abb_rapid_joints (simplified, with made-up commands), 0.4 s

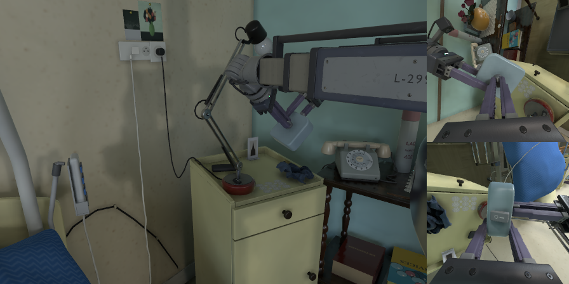R joints 21 7 7 43 -83 -5, 523 -178 1038, 36 59 -72, 17 72 67, 40. L joints -14 47 62 48 -89 23, 503 -127 1051, -17 -72 -67, -23 69 -68, 8. Torso joints 721. Camera 82 632 1243, 66 -69 -28, -73 -69 -2
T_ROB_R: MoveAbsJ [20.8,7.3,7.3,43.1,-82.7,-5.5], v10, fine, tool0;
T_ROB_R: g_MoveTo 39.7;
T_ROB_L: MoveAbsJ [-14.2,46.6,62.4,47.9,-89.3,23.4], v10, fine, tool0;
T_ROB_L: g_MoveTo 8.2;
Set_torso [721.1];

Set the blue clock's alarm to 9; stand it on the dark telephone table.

T_ROB_R: MoveAbsJ [20.9,7.3,7.3,43.4,-82.9,-5.6], v10, fine, tool0;
T_ROB_R: g_MoveTo 29.9;
T_ROB_L: MoveAbsJ [-14.1,47.4,62.9,48.3,-89.6,-11.3], v10, fine, tool0;
T_ROB_L: g_MoveTo 0.0;
Set_torso [720.0];
